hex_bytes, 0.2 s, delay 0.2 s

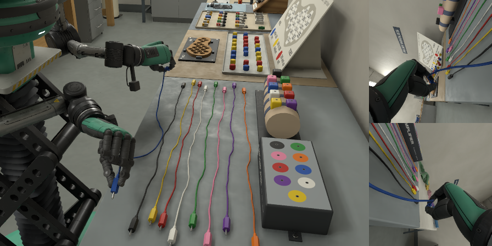R -127 444 557, 7 64 -77, 87 -42 -27, 0, tips 15 37 124, 16 57 126, 7 45 63, -10 43 56, -22 42 51. L -52 424 1111, 21 64 74, -91 40 -10, 0, tips 15 -37 124, 16 -57 125, 7 -45 62, -10 -43 56, -22 -41 51. Base. Camera 508, 1 49 87, 100 -1 0

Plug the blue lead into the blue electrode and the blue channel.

8809557698AB9A5808FFF80080080080080080080080080080080080080080080087C6BF6F873F9B780BFFF800800800800800800800800800800800800800800800800800800
